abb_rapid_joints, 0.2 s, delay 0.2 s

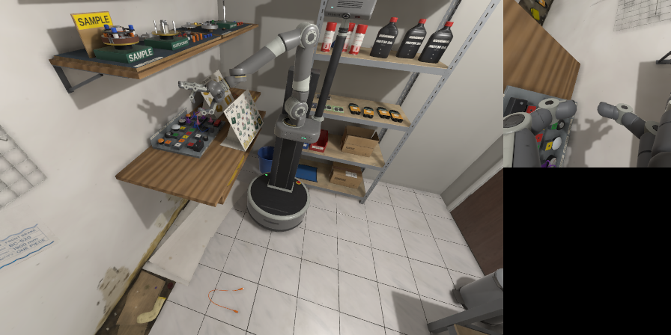R joints 58 -2 1 124 -72 -7 82, 422 -502 1212, 56 -66 -50, 18 -49 85, 30, tips 0 -28 158, 30 124 157, 0 25 161, -30 125 157. Torso joints 754. Base. Camera 1306 50 1689, -72 -18 -67, -29 96 5
MoveAbsJ [58.3,-1.7,1.4,124.0,-71.8,-7.4,82.1], vmax, fine, tool0;
g_MoveTo 29.7;
Set_thumb [0.0,-27.5,158.0];
Set_index [30.3,124.5,157.2];
Set_middle [0.0,25.4,160.6];
Set_ring [-30.3,124.6,156.8];
Set_torso [753.5];
Set_base [0.0,0.0,0.0];

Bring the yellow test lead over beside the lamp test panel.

MoveAbsJ [58.4,-1.8,1.4,124.0,-71.8,-7.3,82.1], vmax, fine, tool0;
g_MoveTo 29.5;
Set_thumb [0.0,-27.4,158.1];
Set_index [30.3,124.2,157.6];
Set_middle [0.0,25.5,160.5];
Set_ring [-30.3,124.0,157.6];
Set_base [-5.2,0.0,-0.9];
